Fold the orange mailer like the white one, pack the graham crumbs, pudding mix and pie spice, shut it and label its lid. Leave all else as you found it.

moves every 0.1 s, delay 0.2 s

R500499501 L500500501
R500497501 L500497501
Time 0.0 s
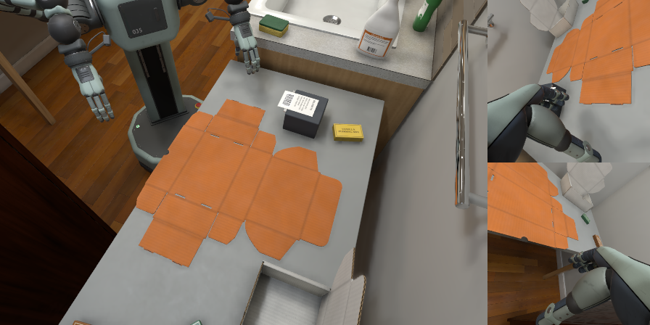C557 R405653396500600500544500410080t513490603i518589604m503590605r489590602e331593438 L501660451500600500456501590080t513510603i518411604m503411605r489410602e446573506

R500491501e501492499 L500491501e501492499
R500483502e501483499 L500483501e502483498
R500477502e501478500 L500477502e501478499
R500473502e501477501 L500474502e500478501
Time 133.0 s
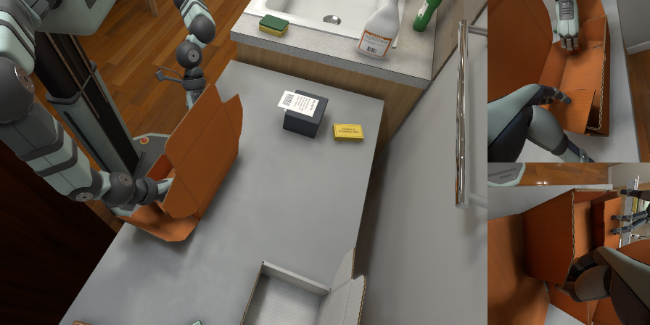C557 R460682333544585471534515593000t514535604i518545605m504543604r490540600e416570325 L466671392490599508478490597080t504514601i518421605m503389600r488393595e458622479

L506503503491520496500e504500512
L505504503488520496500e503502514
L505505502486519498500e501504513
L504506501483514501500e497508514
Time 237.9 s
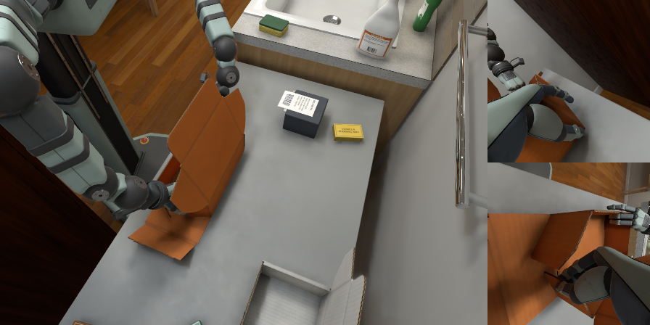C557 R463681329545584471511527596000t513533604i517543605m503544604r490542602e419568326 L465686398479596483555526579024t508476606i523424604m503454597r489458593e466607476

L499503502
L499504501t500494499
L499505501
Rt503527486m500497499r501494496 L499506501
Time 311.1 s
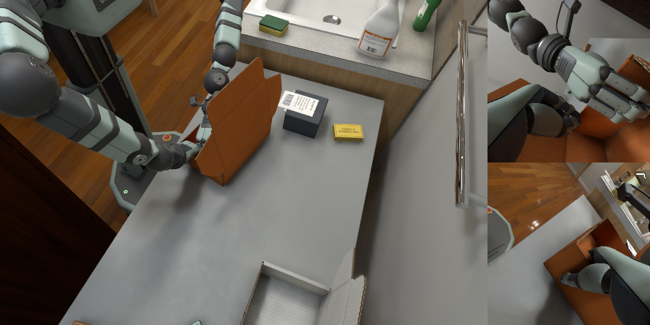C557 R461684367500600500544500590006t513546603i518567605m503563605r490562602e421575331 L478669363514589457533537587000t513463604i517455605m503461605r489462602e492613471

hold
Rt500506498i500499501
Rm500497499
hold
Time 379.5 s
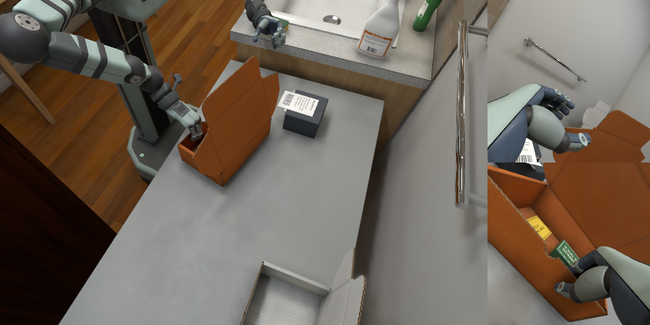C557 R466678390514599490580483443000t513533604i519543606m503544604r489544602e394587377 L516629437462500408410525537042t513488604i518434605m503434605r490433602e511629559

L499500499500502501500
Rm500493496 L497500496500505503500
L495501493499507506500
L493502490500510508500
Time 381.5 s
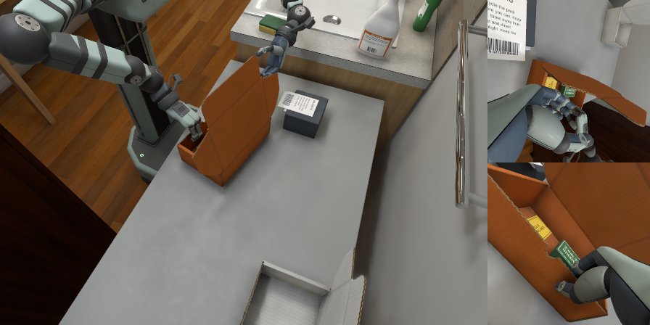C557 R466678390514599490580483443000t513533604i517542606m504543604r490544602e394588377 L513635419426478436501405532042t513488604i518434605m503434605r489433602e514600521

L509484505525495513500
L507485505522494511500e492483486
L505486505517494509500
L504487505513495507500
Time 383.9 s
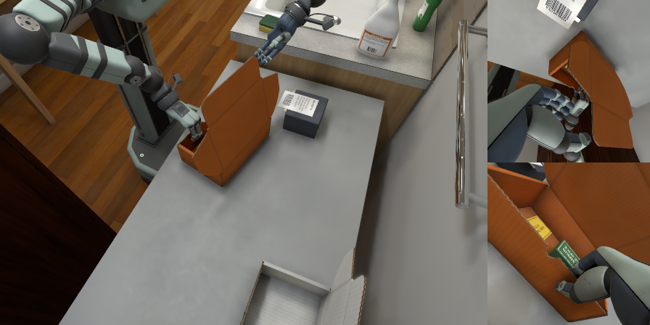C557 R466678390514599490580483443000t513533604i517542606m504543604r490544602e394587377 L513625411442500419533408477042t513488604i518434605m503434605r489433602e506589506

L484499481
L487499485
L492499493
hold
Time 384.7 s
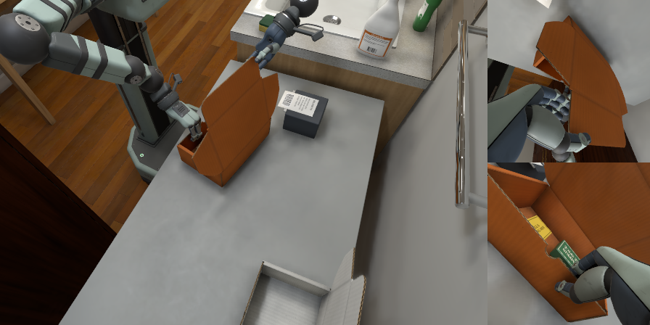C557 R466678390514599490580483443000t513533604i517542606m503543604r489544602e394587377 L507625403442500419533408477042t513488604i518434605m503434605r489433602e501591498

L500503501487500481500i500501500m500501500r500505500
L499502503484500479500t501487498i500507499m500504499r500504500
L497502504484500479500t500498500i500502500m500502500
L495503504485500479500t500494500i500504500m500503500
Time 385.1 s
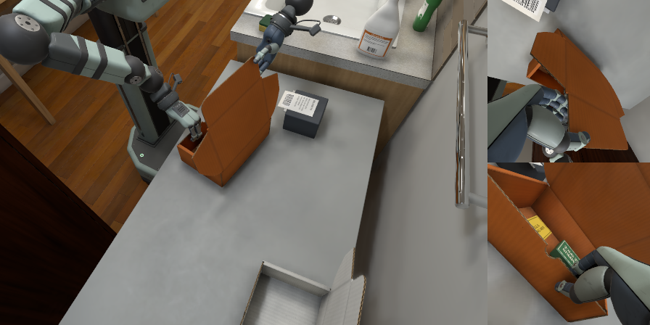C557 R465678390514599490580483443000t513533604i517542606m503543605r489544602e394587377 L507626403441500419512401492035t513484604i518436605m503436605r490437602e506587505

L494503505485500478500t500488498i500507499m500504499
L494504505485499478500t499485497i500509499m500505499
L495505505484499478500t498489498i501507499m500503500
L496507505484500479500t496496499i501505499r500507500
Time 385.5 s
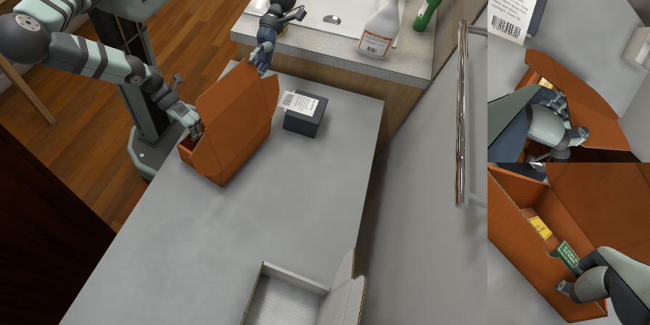C557 R466678390514599490580483443000t513533604i517543606m503543604r489543602e394587377 L505628404441500419480403514027t517479604i516438605m503441604r490437602e509583515

L497508505484500479500t495498500i501504500m500498501r500500499e503500508
L497509505484499478500t495499500i502502500r500499500e503504505
L497509504484499477500t495499500m500498500
L498509504485499478500t495499500i502500500m500498500
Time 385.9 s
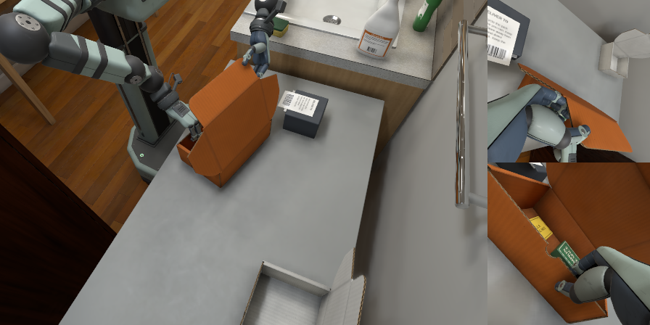C557 R466678390514598490580483443000t513533604i517543606m503543604r489543602e394587377 L502631406441500419448424538029t518481604i516440605m503440605r489438602e511583519

Rt503527485i499481490 L499510503485498478500t495499500
L499510503485496478500t495499500
L499510502485495478500t495499500i501499500
L499509501486494478500
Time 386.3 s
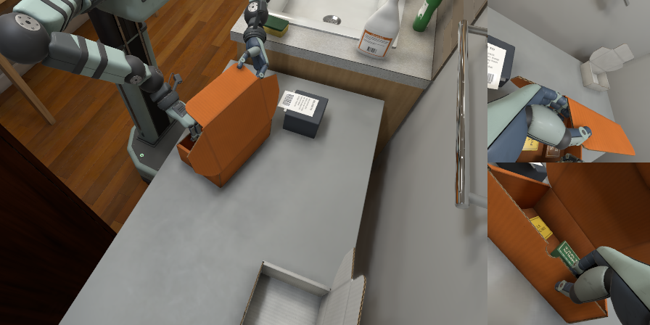C557 R466678390514599490580483443000t513534604i517543606m503543605r489543602e394587377 L502635407443500418428450549031t518483605i517440605m503439605r489438602e513588520

L499509501486493478500
L499509500486493477500t495499499
L500508500487493477500
L501508500488493477500
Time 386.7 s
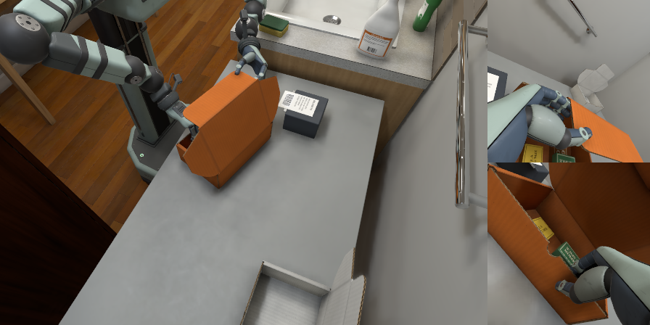C557 R466678390514598490580483443000t513534603i517544606m503544605r490543602e394588377 L502639407452500413413488548032t518484605i517438605m503439605r489438602e512599516

L502508499488494476500t495499500
L503507498489494476500
L503507498489493476500
L503506498490493475500
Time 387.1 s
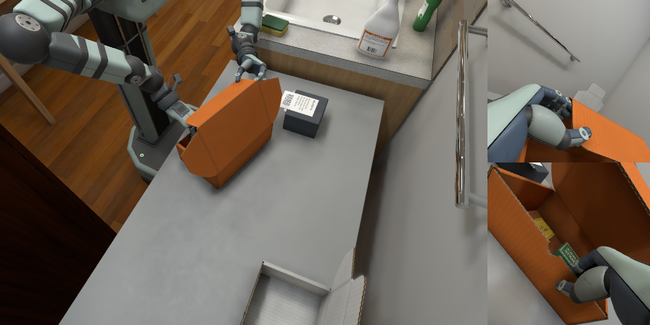C557 R466678390514598490580483443000t513534603i517544606m503543605r490543602e394587377 L503642406460501408411526538031t518483604i517438605m503440605r489438602e508611509

L503505498492494477500i500501500
Rt502525487i498479490 L502503499494497485500
L500500501
Lr500498500
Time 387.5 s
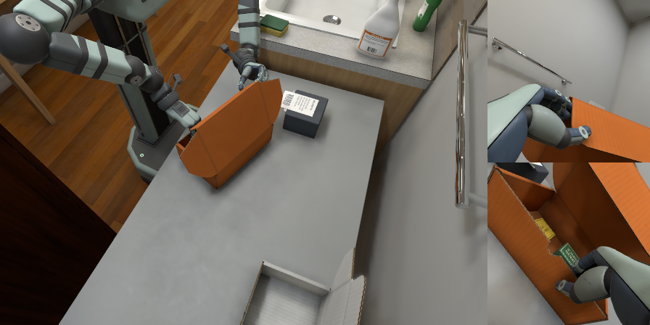C557 R466678390514598490580483443000t514534603i518544606m503543605r490543602e394587377 L504645405468500405421555527030t518482604i517435606m503442604r490440602e502622504

hold
R499499502 L499498501500501500500
L497497501502507506500t495502500i501502500m500495501r500497500
L495495501505513512500t495505500i501500500m500493501r500495500
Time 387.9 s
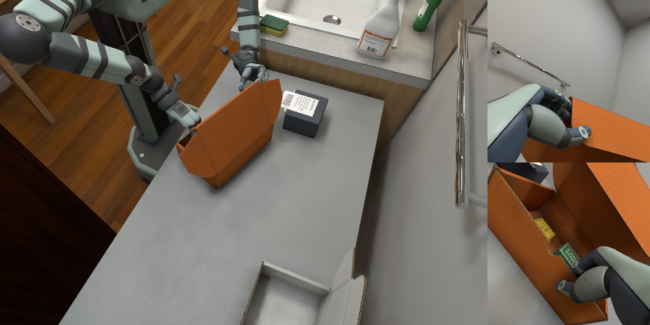C557 R466678390514598490580483443000t514534604i518544606m503543605r490543602e395587377 L504645405468500405421555527030t518482604i517435606m503442605r490440602e502622504

L495494501507513515500t495506500i501498500m500492501r500495500
L495494501509511517500
Rt502526486r500500501 L495493501510508518500t494505500m500495500
L496492501511506519500t494504500
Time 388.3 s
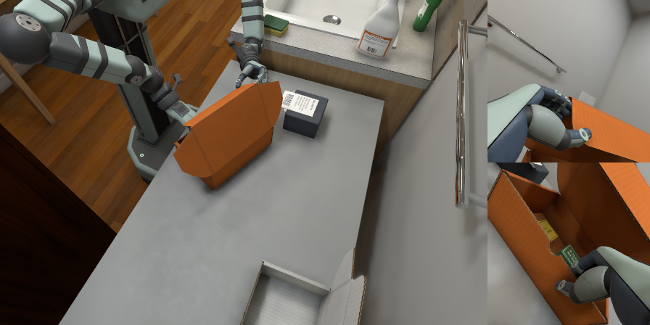C557 R466678390514598490580483443000t514534604i518544606m503543604r490542601e394587377 L502643405450500413417528548039t516486604i517433606m504434606r490434602e507613507

Rr500497499 L497492501512505519500t494504500m500498500
L498492501512505519500
Rr501496498 L498491501512505518500
L499491501513505518500m500501500
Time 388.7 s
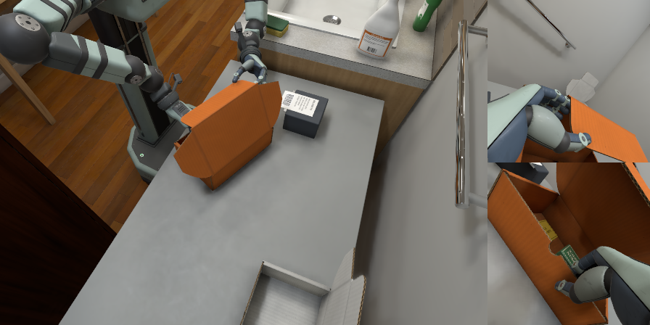C557 R465678390514599490580483443000t514534604i518544606m503543604r489541602e394587377 L501640405444500417417493556044t511490605i517433606m503432606r490433602e510601511

L499491500513505518500t498500500i501501500
L501490500514505518500t501496500i500502500
L501490500514505518500t502491499i500505499m500502499
L501490500513505516500t503488499i500507499m500503499
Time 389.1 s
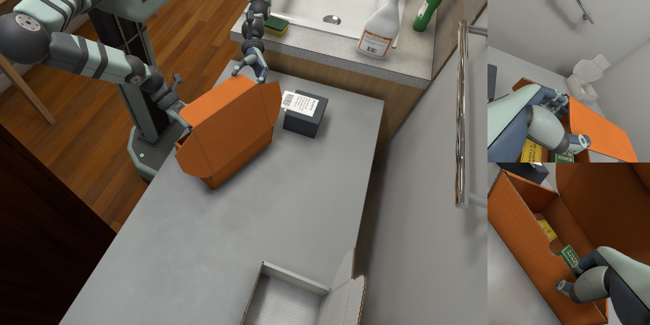C557 R465678390514599490580483443000t514534604i518544606m503543604r490541602e394587377 L501636405438500422428459557042t511488605i517433606m504433605r490433602e511590514

L501494501508503510500t501492499i500505499
Lt500498500i500502500m500501500
Lt500503500i500499500
Lt500504500m500499500
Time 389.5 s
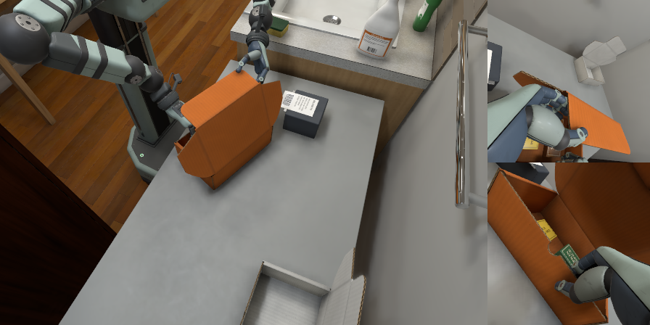C557 R465678390514599490580483443000t514534604i518544606m503543604r490541602e394587377 L501634405435500424437445555033t513482604i517436605m504435605r490433602e510586515

Lt500504500
Li500499500
Rt500514495i499489496m500497499r500499499 L503499505t500503500
Rt500501500i500499500m500499500r500499500 L508500512
Rt500499500i500501500m500501500r500501500 L514500518
L517500522t499502500i500499500m500499500
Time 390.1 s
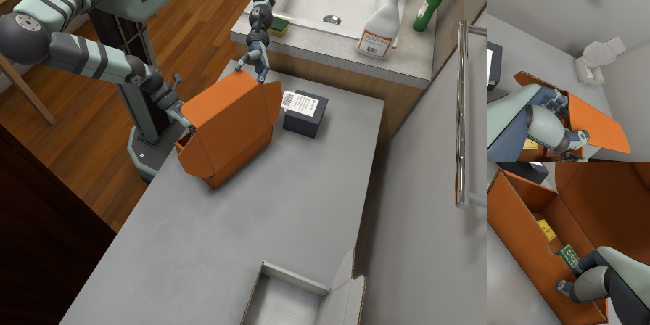C557 R466678390514598490580483443000t514533604i519544606m503543604r490541602e394587377 L502634406435500424436446555038t513485604i517435605m504435605r490433602e511585517

Rt500500499i499501500m500502500r500502500 L515498520499502495500m500499501
Ri500502500m500502500r500502500 L511495515498505485500
Rt500497499i500508500m500505500r500506500 L507492510497507477500
Rt499492500i500514499m500509500r500512500 L505491507496508473500
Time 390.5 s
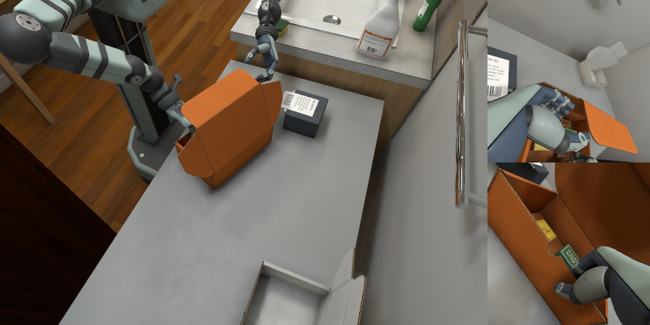C557 R466678390514598490580483443001t514530604i518544606m503544604r490542602e394587377 L509634414433503425434450557041t512487604i517434605m504434605r490433602e513583523

Rt499488500i500515498m500512501r500514500e506495501 L503493505497507478500
Rt499492501i500509499e515486503 L501497503498503490500
Rt500497500i500503500e524479506
Rt500501500e527477508 L500500502500500500500
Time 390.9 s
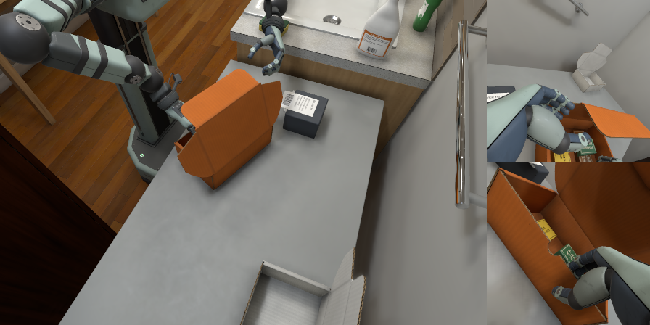C557 R465678390514598490580483443022t513521604i518557605m503555605r490555602e397585377 L511632416431523432428476565041t512488604i517434605m504433606r490433602e511579523

Ri500499500e531477511
Re534478514
Re534480516
Re535482518
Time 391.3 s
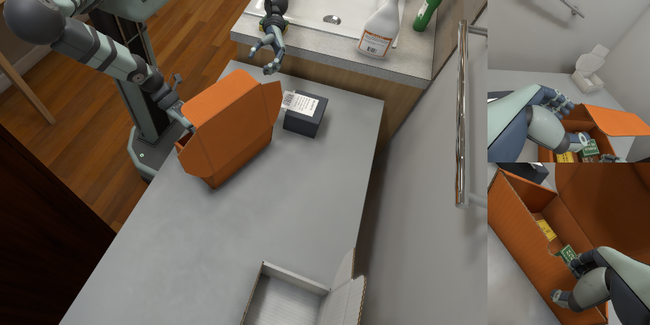C557 R466678390514598490580483443024t513521604i518558605m503558605r490558602e410575382 L511632416431524432428477565041t512488604i517434605m504433606r490433602e511579523

R499499500e535485520
Re535488522
Re535491524
Re535494525
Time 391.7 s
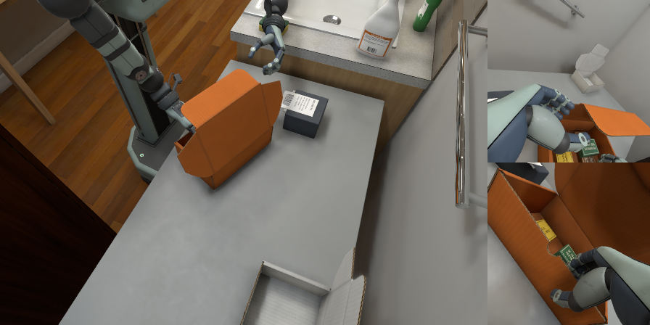C557 R466678390514598490580483443024t513521604i518558605m503558605r490558602e425568391 L511632416431524432428477565041t512488604i517434605m504433606r490433602e511579523

R499496501e530493525 L500498502499501498500
R497479501e509478523 L501495503498504488500
R493463499501499502500e486462521 L503492505497507477500
R488470488505492509500e472463513 L502490506496508472500
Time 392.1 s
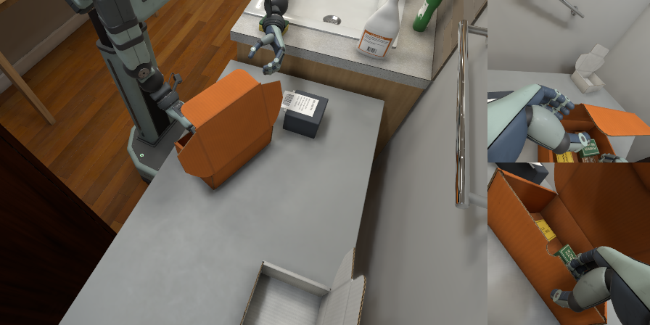C557 R466676390514599490581483443024t513521604i518558605m503558605r490558602e435562401 L512632417431526433428480567041t512488604i517434605m504433606r490433602e511578523

R485484477510484517500e473476505 L502490506495509470500
R484492470512481520500 L503491505496509471500
R484494468512481521500 L505492504496509472500
R484494470512481521500 L504493505495509472500
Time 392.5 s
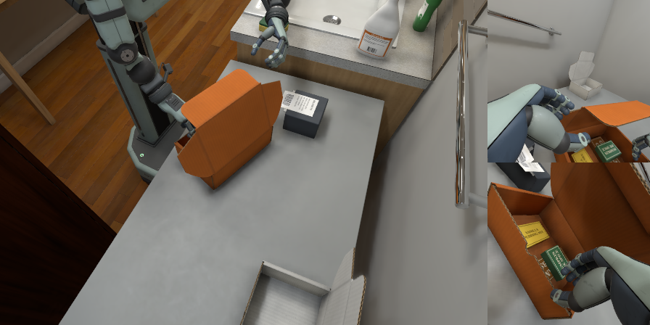C557 R460665383497600500590503456024t513521604i518558605m503558605r490558602e424550404 L513629419439550439436514576041t512488604i517434605m504433606r490433602e508572522

R485492472512481521500 L503492506495509471500
R487489477509481518500 L502492506496508471500
R491486481505480512500 L501494505496508471500
R494486487498478501500 L501495505496509471500
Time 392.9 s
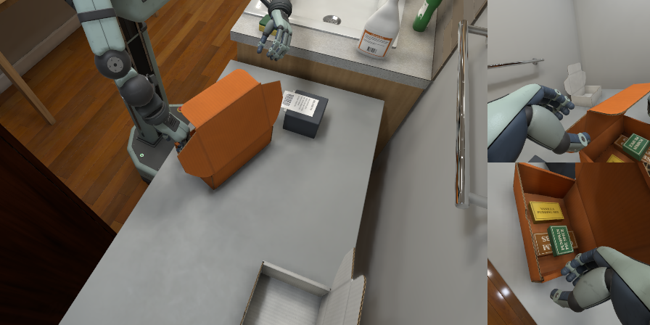C557 R453662370465593511592537487024t513521604i518558605m503558605r490558602e425553402 L516626421458569442460543581041t512488604i517434605m504433606r490433602e505566521

R495487492492476491500 L502495505496509472500e497496498
R497486494490475486500 L501496505495510472500
R498485494489475485500 L502497505495511472500
R498485494489476485500 L503498504496514474500
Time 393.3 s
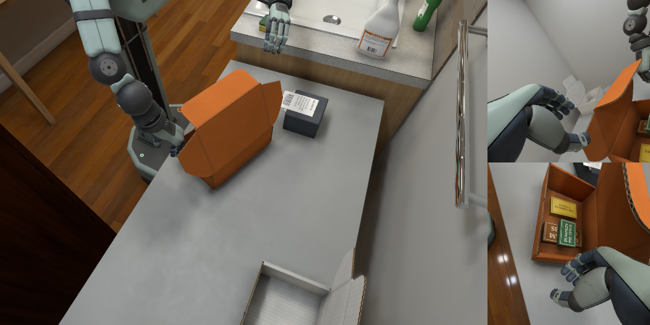C557 R450656362469595490592533521024t513521604i518558605m503558605r490558602e423551402 L518625422486579441499560580041t512488604i517434605m504433606r490433602e503563520

R499484494489476485500 L503499503496516475500
R500484495490476485500 L503501502496516475500
R501483494489475485500 L504501503496517475500
R500484494489475485500 L504502503496517476500
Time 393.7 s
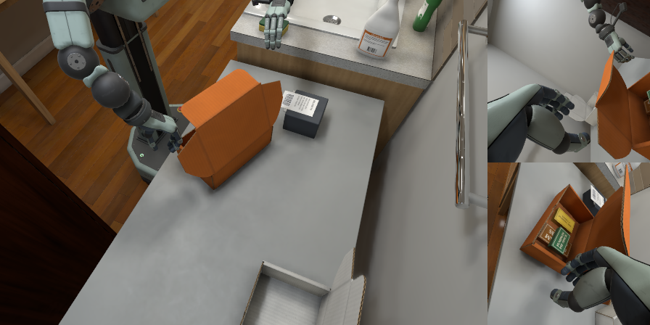C557 R451650359495595470586519547024t513521604i518558605m503558605r490558602e415549401 L520624423502578438535558574041t512488604i517434605m504433606r490433602e502564517

R500484494489475485500 L503503502496517475500
R500484493489475485500 L503503501496517475500
R500484493489476486500 L503503501496517475500
R500485493490476486500 L504504501496516476500
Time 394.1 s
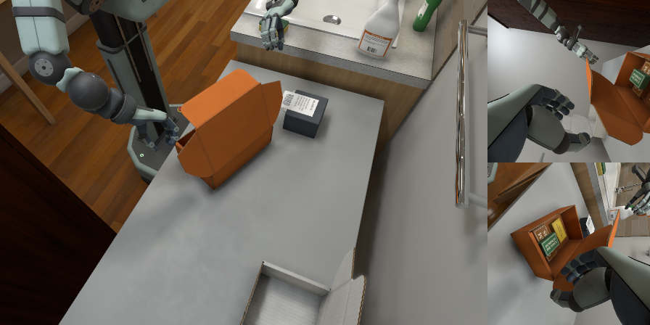C557 R453642355531586459566511574024t513521604i518558605m503558605r490558602e406550396 L522625423514571431572541556041t512488604i517434605m504433606r490433602e503568513

R500484492490475485500 L504505501496516476500
R500484492489476485500 L504504501496516475500
R501485492489476485500e476527481 L504504501496517475500
R502485492490476485500e474533480 L504504501496517475500
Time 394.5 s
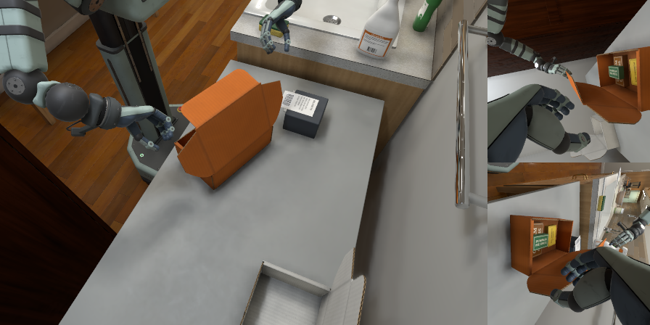C557 R454635351563569465537513592024t513521604i518558605m503558605r490558602e397558389 L524627423520560423594511533041t512488604i517434605m504433606r490433602e502572509

R501486492490478486500e474536481 L503504501496515477500
R500491496494486492500e483525489 L502502501498509486500
R499496500
hold
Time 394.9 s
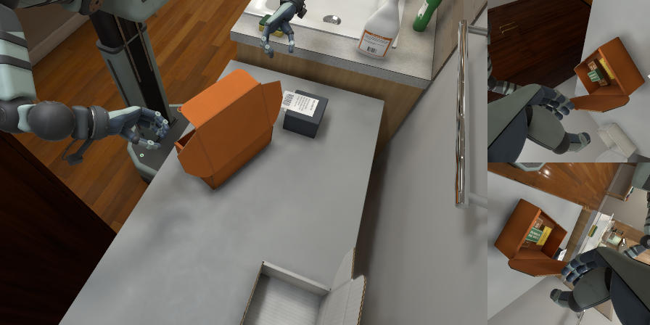C557 R455629348585549482508523597024t513521604i518558605m503558605r490558602e387570382 L526629422520549415597478510041t512488604i517434605m504433606r490433602e502575506

hold
hold
L498499501
R499502501 L498501501
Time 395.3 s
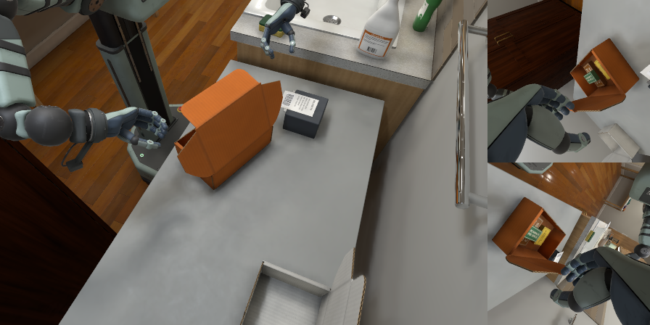C557 R455628348586549483507523597024t513521604i518558605m503558605r490558602e387570382 L527629422520548415597477509041t512488604i517434605m504433606r490433602e502575506

R500507502e501510499 L499507502e503511503
R500515502e501518500 L499516502e503520503
R500521502e501523499 L499522502e502525500
R500523502e502523498 L500523502e502525499
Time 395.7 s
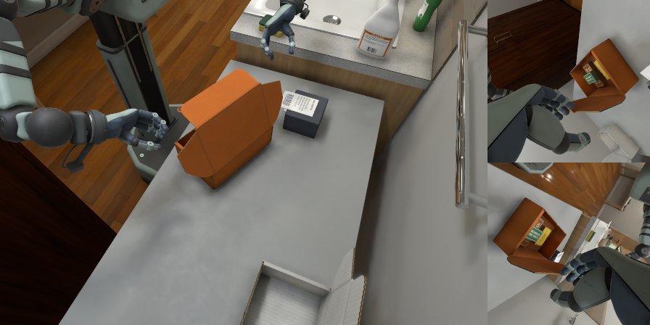C557 R455631348586549483507523597024t513521604i518558605m503558605r490558602e387574382 L526631422520549415597477509041t512488604i517434605m504433606r490433602e502578506

R499522502e502522498 L499521502e502524499
R499519502e501521499 L499519502e501523500
R499516502e500520500 L498518502e501522500
R499516502e500521500 L499517502e501522500
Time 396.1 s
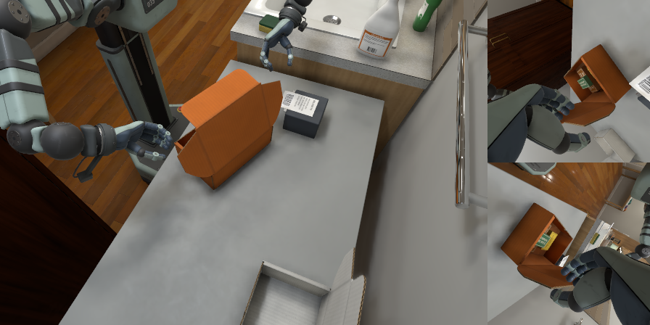C557 R455643347586549483507523597024t513521604i518558605m503558605r490558602e387583382 L526643422520549415597477509041t512488604i517434605m504433606r490433602e502587506

R499512502e499519500 L499512502e501520501
R500505502e499512500 Le500513501
R500500502
hold
